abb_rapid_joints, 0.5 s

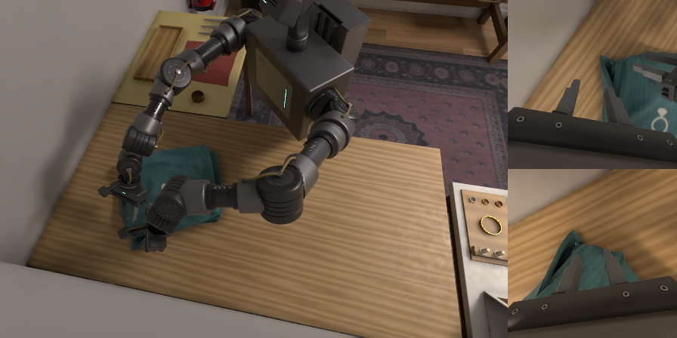R joints 100 -15 -127 36 -36 18 -51, 775 83 88, 51 33 -80, 53 -85 -1, 36. L joints 115 27 -119 75 -52 12 -58, 731 235 170, 46 -19 -87, -38 -93 0, 40. Torso joints 608. Base. Camera 553 583 1016, -22 -40 -89, -85 53 -3
T_ROB_R: MoveAbsJ [99.6,-14.8,-126.6,36.2,-36.4,17.6,-51.2], vmax, fine, tool0;
T_ROB_R: g_MoveTo 35.5;
T_ROB_L: MoveAbsJ [115.4,26.8,-118.9,74.8,-51.8,12.1,-58.2], vmax, fine, tool0;
T_ROB_L: g_MoveTo 40.0;
Set_torso [607.8];
Set_base [0.0,0.0,0.0];

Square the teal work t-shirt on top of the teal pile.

T_ROB_R: MoveAbsJ [97.9,-15.6,-127.4,34.6,-35.5,17.4,-51.6], vmax, fine, tool0;
Set_base [-0.2,0.0,0.0];
